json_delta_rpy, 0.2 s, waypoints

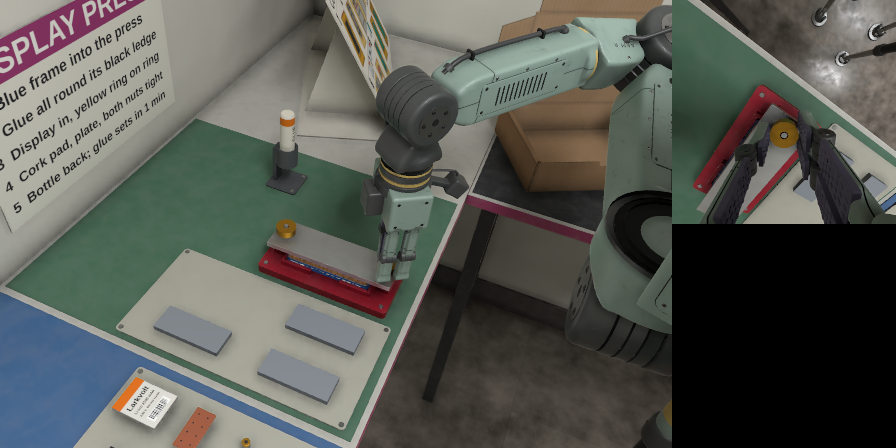R 512 21 61, 0 0 -100, -80 60 0, 28. Base. Camera 222 516 661, 45 -57 -69, -75 -66 6

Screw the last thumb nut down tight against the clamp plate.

{"arm": {"position": {"x": 1.6, "y": -0.5, "z": 0.1}, "rotation": {"roll": 0.0, "pitch": 0.0, "yaw": -29.0}, "grip": 0.18}, "base": {"forward": 0.0, "left": -0.1, "turn_left": 0.0}}
